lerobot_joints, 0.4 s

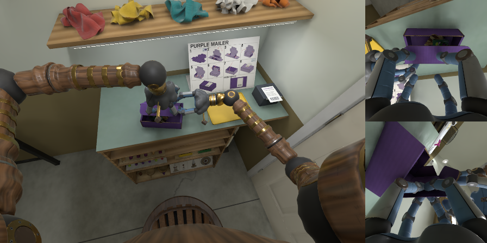R joints 70 37 -92 99 110 -58 -70, 632 -35 986, 13 97 -19, 13 17 98, 8, tips 0 -16 175, 12 -7 170, -1 11 171, -13 2 173. L joints 33 82 -97 126 58 -87 39, 597 12 1047, 36 -6 -93, -52 81 -26, 78, tips 0 49 179, 49 0 179, 0 -49 179, -49 0 179. Torso joints 414. Base. Head -7 57. Camera 106 -10 1645, 53 -7 -84, -13 -99 0
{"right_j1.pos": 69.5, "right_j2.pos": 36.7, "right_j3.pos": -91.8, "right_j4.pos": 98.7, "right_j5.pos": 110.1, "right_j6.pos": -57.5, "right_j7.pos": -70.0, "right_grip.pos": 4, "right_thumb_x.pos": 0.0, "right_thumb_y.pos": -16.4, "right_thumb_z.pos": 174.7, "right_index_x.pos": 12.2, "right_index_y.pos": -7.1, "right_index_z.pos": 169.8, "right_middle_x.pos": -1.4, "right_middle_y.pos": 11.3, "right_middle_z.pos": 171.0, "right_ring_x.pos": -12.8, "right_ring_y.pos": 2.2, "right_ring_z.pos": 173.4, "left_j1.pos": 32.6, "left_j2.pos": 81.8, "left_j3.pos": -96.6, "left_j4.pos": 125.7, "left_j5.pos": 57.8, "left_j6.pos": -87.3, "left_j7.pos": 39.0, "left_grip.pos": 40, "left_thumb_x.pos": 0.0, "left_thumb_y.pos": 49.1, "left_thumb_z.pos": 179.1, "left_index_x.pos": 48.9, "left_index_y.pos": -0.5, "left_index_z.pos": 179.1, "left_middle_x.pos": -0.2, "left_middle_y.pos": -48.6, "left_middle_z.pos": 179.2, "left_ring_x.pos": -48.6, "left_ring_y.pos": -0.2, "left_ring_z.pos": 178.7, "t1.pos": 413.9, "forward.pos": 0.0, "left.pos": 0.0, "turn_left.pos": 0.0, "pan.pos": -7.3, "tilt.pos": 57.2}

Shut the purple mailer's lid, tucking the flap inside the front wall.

{"right_j1.pos": 68.0, "right_j2.pos": 37.5, "right_j3.pos": -90.9, "right_j4.pos": 97.5, "right_j5.pos": 111.9, "right_j6.pos": -60.5, "right_j7.pos": -71.3, "right_grip.pos": 0, "right_thumb_x.pos": 0.0, "right_thumb_y.pos": -10.2, "right_thumb_z.pos": 171.1, "right_index_x.pos": 10.3, "right_index_y.pos": -2.3, "right_index_z.pos": 168.8, "right_middle_x.pos": 0.0, "right_middle_y.pos": 4.7, "right_middle_z.pos": 167.5, "right_ring_x.pos": -2.2, "right_ring_y.pos": 0.0, "right_ring_z.pos": 166.9, "left_j1.pos": 32.3, "left_j2.pos": 81.2, "left_j3.pos": -97.9, "left_j4.pos": 127.0, "left_j5.pos": 56.2, "left_j6.pos": -88.1, "left_j7.pos": 43.0, "left_grip.pos": 40, "left_thumb_x.pos": 0.0, "left_thumb_y.pos": 48.9, "left_thumb_z.pos": 179.1, "left_index_x.pos": 49.4, "left_index_y.pos": -0.3, "left_index_z.pos": 178.5, "left_middle_x.pos": -0.2, "left_middle_y.pos": -48.4, "left_middle_z.pos": 179.2, "left_ring_x.pos": -48.7, "left_ring_y.pos": -0.1, "left_ring_z.pos": 178.6, "t1.pos": 413.2, "forward.pos": 0.0, "left.pos": 0.1, "turn_left.pos": 0.0, "pan.pos": -7.3, "tilt.pos": 57.2}
